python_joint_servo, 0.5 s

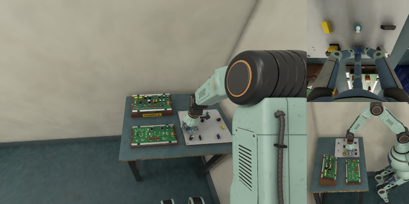R joints 5 30 110 1 30 -155, 438 -38 15, 0 0 -100, -87 50 -1, 2, tips 0 -9 146, 8 6 146, -7 4 145. Torso joints 231. Base. Camera 55 204 685, 68 -5 -73, -7 -100 0
arm.servo_j([0.079, 0.516, 1.928, 0.017, 0.525, -2.711])
arm.gripper.move(0.002)
arm.move_thumb(0.000, -0.009, 0.146)
arm.move_index(0.008, 0.006, 0.146)
arm.move_middle(-0.007, 0.004, 0.145)
torso.move(0.231)
base.move(0.000, 0.000, 0.000)

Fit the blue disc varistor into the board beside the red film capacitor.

arm.servo_j([0.054, 0.445, 1.939, 0.007, 0.585, -2.678])
arm.gripper.move(0.000)
arm.move_thumb(0.000, 0.000, 0.142)
arm.move_index(-0.001, -0.004, 0.139)
arm.move_middle(0.000, -0.001, 0.141)
